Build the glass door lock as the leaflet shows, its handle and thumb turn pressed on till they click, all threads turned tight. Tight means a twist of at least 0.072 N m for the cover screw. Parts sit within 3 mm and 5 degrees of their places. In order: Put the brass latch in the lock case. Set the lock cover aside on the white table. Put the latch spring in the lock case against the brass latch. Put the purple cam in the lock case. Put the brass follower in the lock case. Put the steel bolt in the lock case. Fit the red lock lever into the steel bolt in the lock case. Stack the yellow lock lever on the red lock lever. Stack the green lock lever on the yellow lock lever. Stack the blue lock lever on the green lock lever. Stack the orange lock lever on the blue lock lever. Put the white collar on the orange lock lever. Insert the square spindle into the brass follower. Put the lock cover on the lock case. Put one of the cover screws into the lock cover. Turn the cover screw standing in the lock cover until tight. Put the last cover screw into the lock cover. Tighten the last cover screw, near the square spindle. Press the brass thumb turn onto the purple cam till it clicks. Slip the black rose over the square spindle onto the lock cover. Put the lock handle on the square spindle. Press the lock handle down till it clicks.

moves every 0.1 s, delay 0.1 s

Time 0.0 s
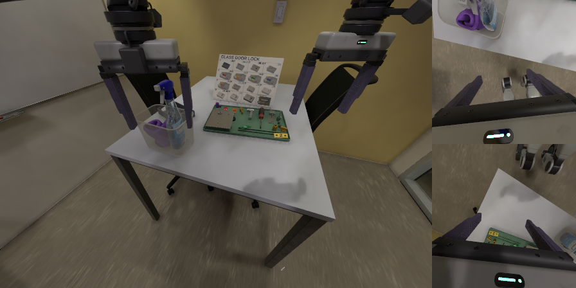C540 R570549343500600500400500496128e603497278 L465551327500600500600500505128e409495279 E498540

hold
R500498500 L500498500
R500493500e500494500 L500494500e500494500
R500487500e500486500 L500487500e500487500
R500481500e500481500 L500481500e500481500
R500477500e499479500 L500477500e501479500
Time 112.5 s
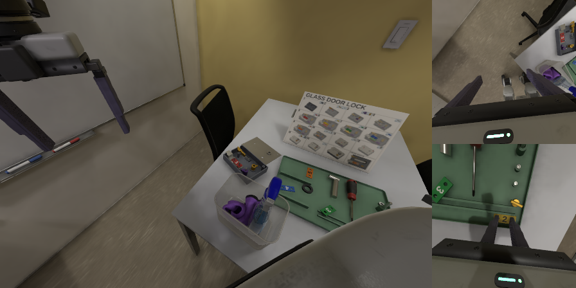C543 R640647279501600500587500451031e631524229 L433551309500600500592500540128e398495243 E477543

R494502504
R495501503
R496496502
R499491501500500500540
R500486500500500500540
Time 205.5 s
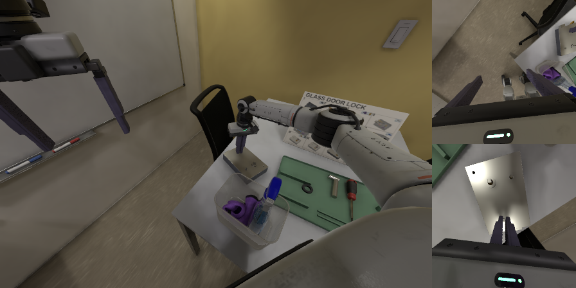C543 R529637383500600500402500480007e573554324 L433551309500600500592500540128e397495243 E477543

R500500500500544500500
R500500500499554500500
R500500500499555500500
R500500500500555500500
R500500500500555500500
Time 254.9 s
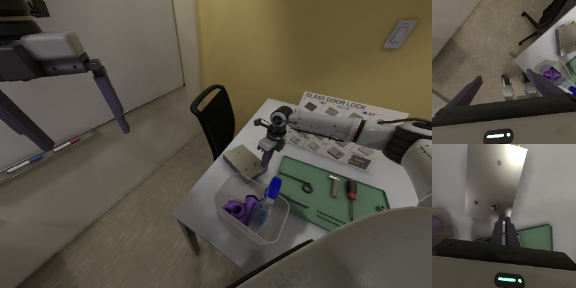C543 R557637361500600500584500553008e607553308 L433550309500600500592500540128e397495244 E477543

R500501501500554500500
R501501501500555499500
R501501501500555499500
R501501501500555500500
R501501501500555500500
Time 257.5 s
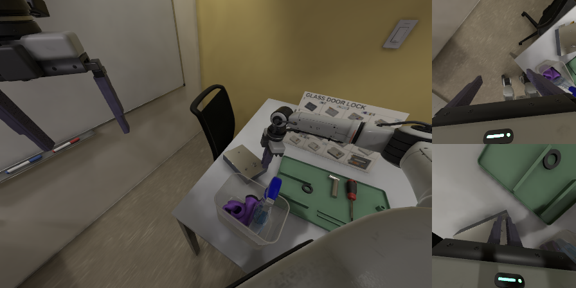C543 R557637361500600500513500401014e607555307 L433550309500600500592500540128e397495243 E477543

R500500500500445500500
R500500500500445500500e500496501
R500500500501445500500
R500500500501445500500
R500500500500445500500
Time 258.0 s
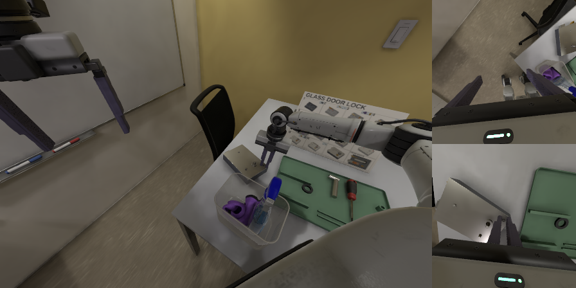C543 R557637361500600500592500460014e607553307 L433550309500600500592500540128e397495243 E477543

R500500500500446500500
R500500500500446500500
R500500500500445500500
R500500500500445500500
R500501500500445500500e500496501
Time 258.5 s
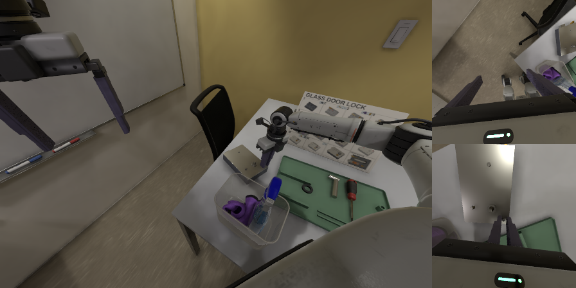C543 R557637361500600500582500557014e607553307 L433551309500600500592500540128e397495243 E477543

R500500500500445500500
R500499500500445500500
R500500500500445500500
R500500500500445500500
R500500500500445500500
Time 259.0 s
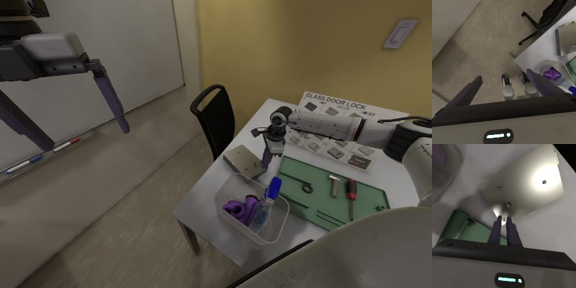C543 R557637361500600500493500600014e607552308 L433550309500600500592500540128e397495243 E477543

R500500500500446500500
R500500500500446500500
R500500500500445500500
R500500500500445500500e500496501
R500500500500445500500
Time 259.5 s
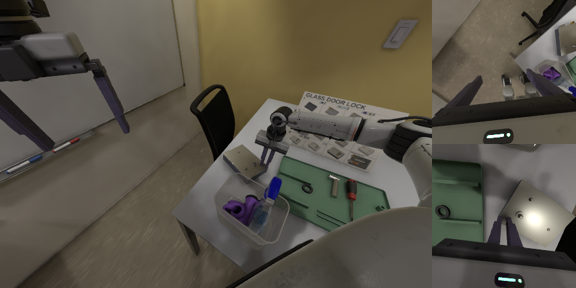C543 R557637361500600500411500546014e607552308 L433550309500600500592500540128e397495243 E477543

R500500500500449500486
R500500500500468500500
R500500500500488500500
hold
hold
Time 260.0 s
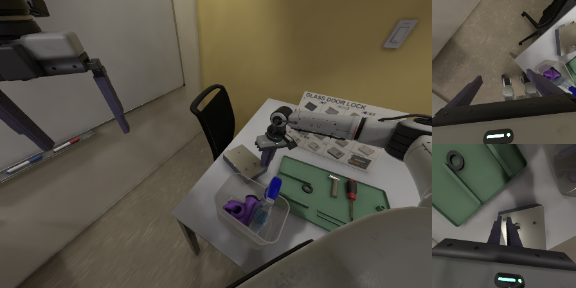C543 R557637361500600500403500478008e607551308 L433550309500600500592500540128e397494243 E477543

hold
R501500500500504500500
R501500500500523500500
R501500500500544500500
R500500500500553500500
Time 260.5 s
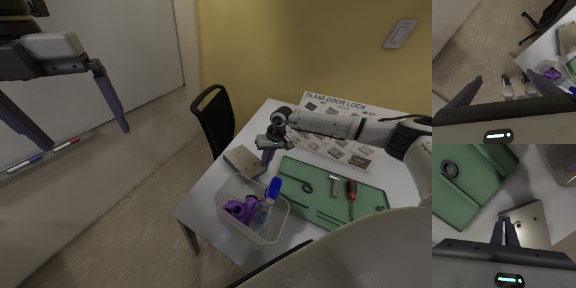C543 R557637361500600500400500501008e607551308 L433550309500600500592500540128e397494243 E477543

R500500500500555500500
R500500500500555500500
R500500500500555500500e500499500
R500500500500555500500
R500500500500554500500
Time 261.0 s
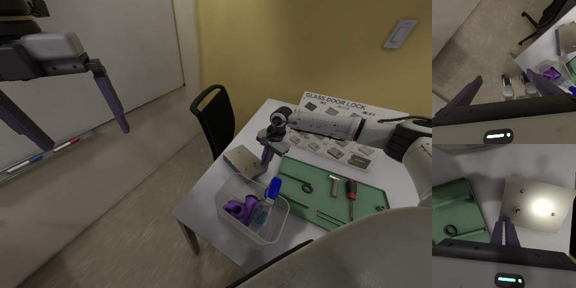C543 R557637361500600500449500586008e607552308 L433550309500600500592500540128e397495243 E477543

R500500501500554500500
R500500501500555500500
R500501501500555500500
R500501501500555500500
R500501501500555500500e501497500
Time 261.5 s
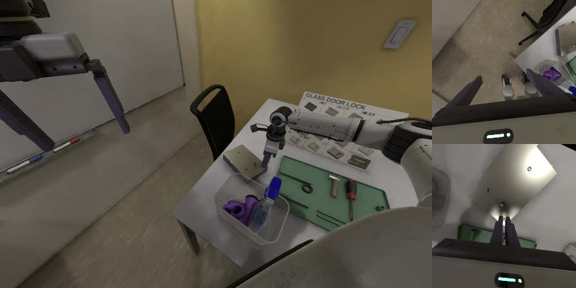C543 R557637361500600499547500588008e606553308 L433551309500600500592500540128e397495244 E477543

R500501501500555500500
R500501501500555500500
R500501501501555500500
R501501501501555500500
R501501501500555500500
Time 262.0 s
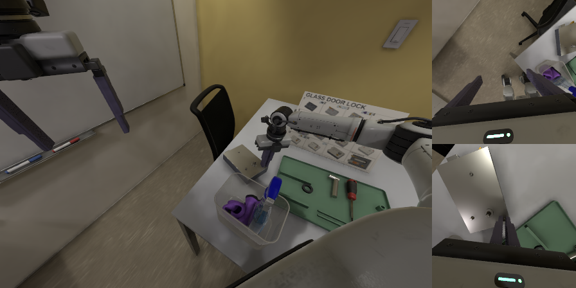C543 R557637361500600500600500505008e607553308 L433550309500600500592500540128e397494243 E477543

R501501501500555500500
R501501501500555499500
R501501501500555499500
R501501501500555500500
R501501501500554500500
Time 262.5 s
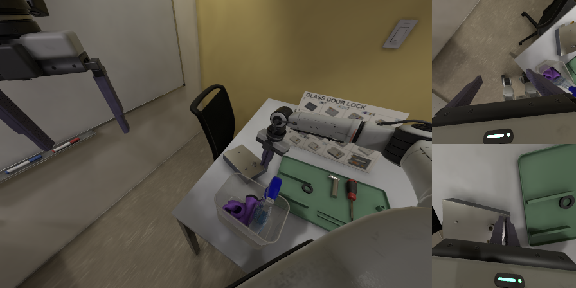C543 R557637361500600500556500417007e607554307 L433550309500600500592500540128e398494243 E477543

R501501501500554500500
R501501501500555500500e499499501
R501501501500552500500
R501501501500532500500
R501501501500511500500
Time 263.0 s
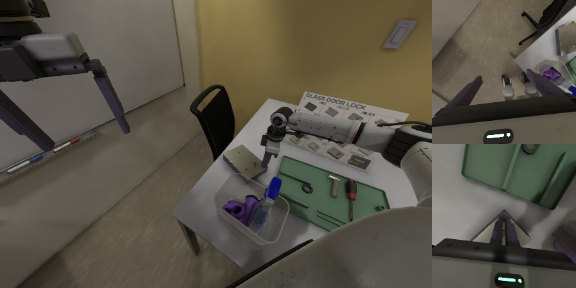C543 R557638361500600500464500407007e607555307 L433551309500600500592500540128e397495244 E477543

hold
R501501501500500499500
hold
hold
R500500500500500500500
hold
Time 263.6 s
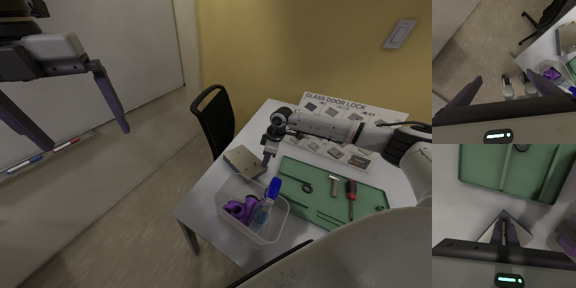C543 R557638361500600500460500408007e607555307 L433551309500600500592500540128e397495243 E477543

hold
hold
R500500500500500500510
R500500500500500500506
hold
hold
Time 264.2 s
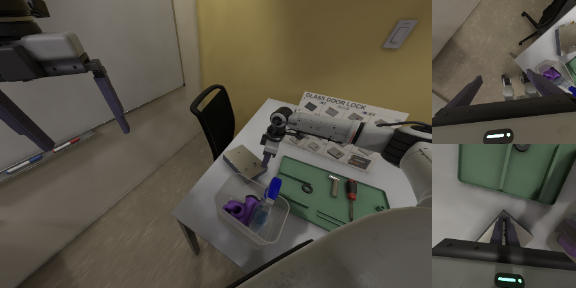C543 R557637361500600500460500409011e607555307 L433551309500600500592500540128e397495243 E477543

R500500500500498500500
R500500500500481500500
R500501500500460500500
R500501500500448500500
R500500500500445500500
